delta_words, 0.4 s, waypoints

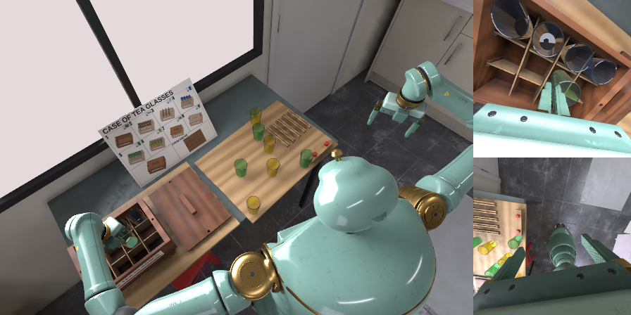R 471 749 563, -1 100 1, 89 1 -45, 110. L -448 936 242, 4 100 5, 58 -7 81, 5. Base. Camera 1066, -4 85 52, 100 5 0

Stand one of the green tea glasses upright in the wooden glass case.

R right 0 L down 34 near 1 tipaway 0 close 5 B500500500
